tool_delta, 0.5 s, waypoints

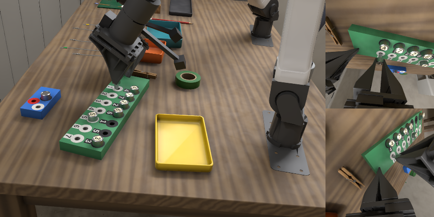R -51 377 716, -32 78 -54, -41 -63 -66, 0. L -71 358 654, -48 86 13, -26 0 -96, 18. Camera 407, 4 55 83, 100 -8 0

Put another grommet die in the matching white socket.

R500500500500500500500 L489499507500493499495
